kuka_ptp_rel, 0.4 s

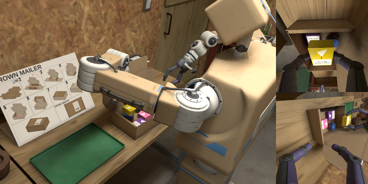R joints 101 67 -116 119 -30 13 70, 385 -207 957, 22 69 -68, 19 66 73, 50, tips 0 -34 146, 0 33 147. L joints 97 22 -103 96 -55 11 -15, 397 62 919, -2 -40 -92, 100 -4 0, 47, tips 0 31 146, 0 -32 147. Torso joints 504. Base. Camera -195 789 1603, 52 -67 -54, -76 -65 8

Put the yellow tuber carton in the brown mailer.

R: PTP_REL {A1 -0.62, A2 -0.31, A3 -0.22, A4 -0.25, A5 0.52, A6 -0.33, A7 -0.33}
R: GRIP(50.2)
L: PTP_REL {A1 -3.38, A2 -18.07, A3 -0.86, A4 -14.66, A5 2.47, A6 -1.06, A7 3.29}
L: GRIP(31.9)
SET_torso({t1 3.8})
